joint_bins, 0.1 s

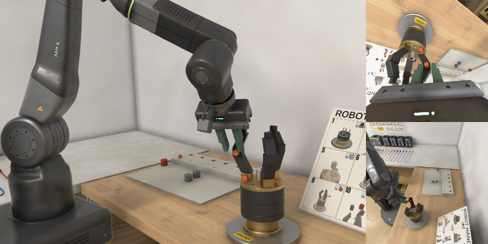R joints 59 27 92 37 58 -99, 350 -359 227, 52 14 -84, -33 94 -5, 23. Torso joints 529. Base. Camera -394 -896 466, 72 67 -19, 67 -74 -4

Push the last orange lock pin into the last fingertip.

129 123 133 131 128 132 53 128 128 128 128
